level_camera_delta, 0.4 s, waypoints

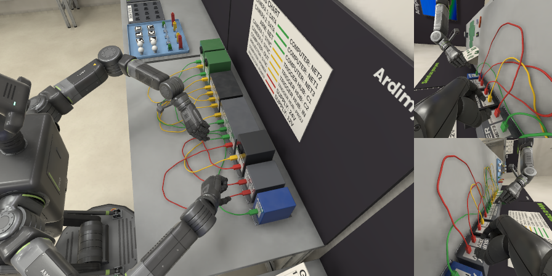R 64 785 401, 67 70 26, -36 0 93, 11, tips 16 29 125, 15 65 125, 7 43 71, -10 41 63, -22 39 58. L 3 784 654, 70 71 4, -5 0 100, 9, tips 17 -30 124, 16 -65 125, 7 -43 69, -10 -40 61, -21 -39 55. Base. Camera 1777, 0 78 63, 100 0 0

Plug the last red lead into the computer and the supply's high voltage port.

R427456459500499501499t499500500i500500500m500500503r500500502l501500501 L418456505499501501501t499501500i500500500m500500503r500500505l500500504 B500500500
